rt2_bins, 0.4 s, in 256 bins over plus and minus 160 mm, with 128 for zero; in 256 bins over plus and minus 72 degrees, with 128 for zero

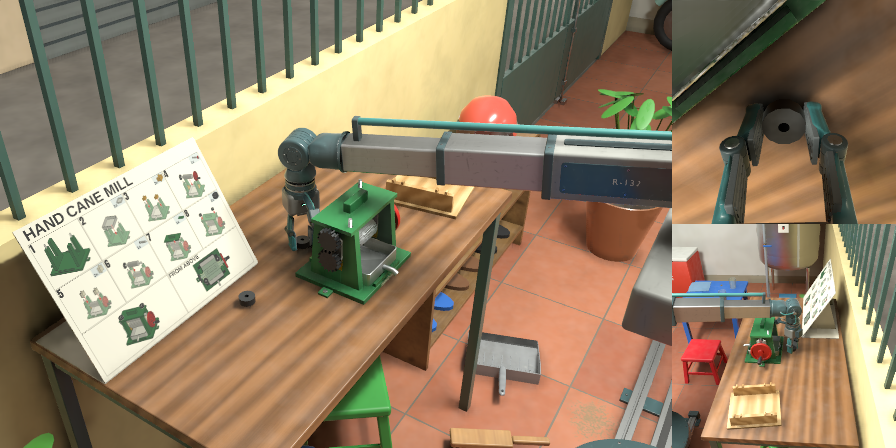R 827 193 17, -1 0 -100, 56 83 0, 32. Camera 77 1194 883, 46 -70 -55, -84 -55 0

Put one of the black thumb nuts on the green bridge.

0 128 128 171 128 128 128 199
